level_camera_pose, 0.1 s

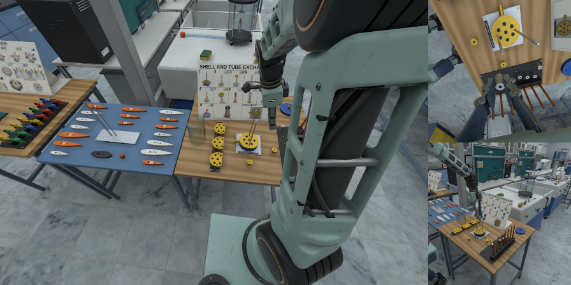R 229 473 439, 29 96 -3, 11 0 99, 18. Base. Camera 704, 0 81 59, 100 0 0
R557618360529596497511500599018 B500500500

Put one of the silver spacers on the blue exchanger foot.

R548610364529596496511500599009
